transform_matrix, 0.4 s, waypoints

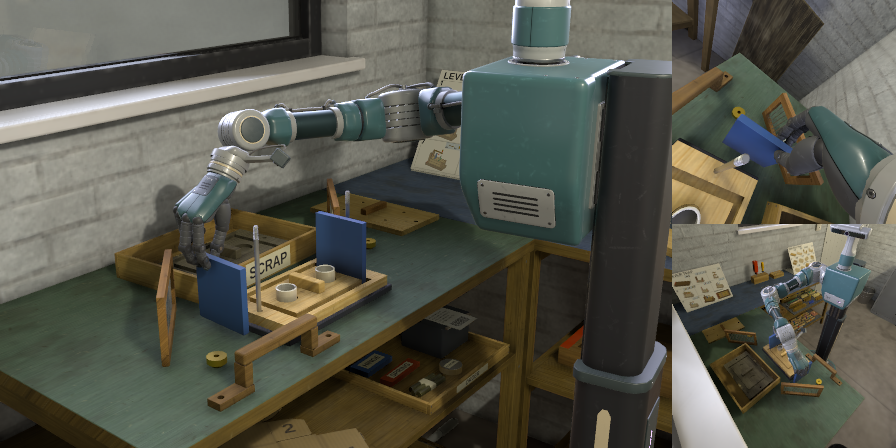R 545 131 982, 2 1 -100, 11 99 1, 7, tips 15 37 124, 24 59 125, 5 58 125, -10 40 59, -21 40 53. Base. Camera -316 1100 1486, 50 -80 -33, -85 -53 -1
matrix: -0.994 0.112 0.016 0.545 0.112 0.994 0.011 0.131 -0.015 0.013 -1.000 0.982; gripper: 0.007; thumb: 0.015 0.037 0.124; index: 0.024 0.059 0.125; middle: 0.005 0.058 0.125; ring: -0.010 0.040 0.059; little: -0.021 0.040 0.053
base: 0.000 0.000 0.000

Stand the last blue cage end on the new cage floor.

matrix: -0.994 0.112 0.016 0.545 0.112 0.994 0.010 0.131 -0.014 0.012 -1.000 1.066; gripper: 0.000; thumb: 0.019 0.063 0.111; index: 0.021 0.045 0.119; middle: 0.005 0.045 0.118; ring: -0.011 0.042 0.056; little: -0.021 0.041 0.052
